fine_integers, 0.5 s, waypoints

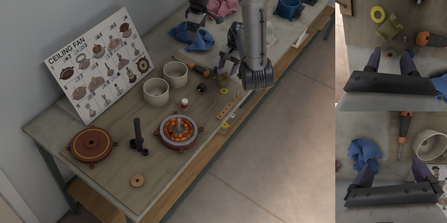R 60 -56 184, 0 0 -100, 67 74 0, 94. L -42 77 54, 28 19 -94, 57 -82 0, 49. Base. Camera 525 1046 1105, -18 -60 -78, -96 29 0
6013,-5616,18438,-11231,-29335,67,9400,-4238,7654,5428,-28615,-8896,-5056,4918,0,0,0

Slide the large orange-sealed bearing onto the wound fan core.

6021,-5571,18458,-11230,-29333,48,9400,-4218,7746,4573,-28615,-8896,-5056,4918,-18,-14,1
